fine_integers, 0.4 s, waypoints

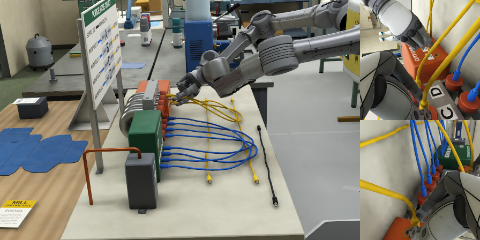R 785 -202 75, 76 -2 -65, -1 100 -4, 2, tips 16 37 134, 17 62 136, 7 49 67, -11 46 60. L 789 -33 157, 82 5 -57, -3 100 4, 4, tips 16 -33 134, 18 -57 135, 7 -49 68, -11 -47 60. Base. Camera 703 1627 724, 4 -93 -37, -100 -2 -5
78466,-20163,7466,-328,22736,-434,189,1635,3717,13408,1708,6201,13580,715,4852,6737,-1082,4643,5967,78864,-3256,15733,-73,21726,646,432,1561,-3276,13428,1772,-5746,13518,729,-4910,6759,-1101,-4664,5989,0,0,0

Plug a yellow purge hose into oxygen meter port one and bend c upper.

78848,-20062,5338,-320,22746,-428,0,1935,5117,13008,1908,4801,13080,708,4782,6778,-1083,4634,5964,79258,-3327,15242,-121,21613,684,0,1966,-4797,13017,2068,-4275,12933,727,-4909,6770,-1098,-4644,6025,-3,2,0
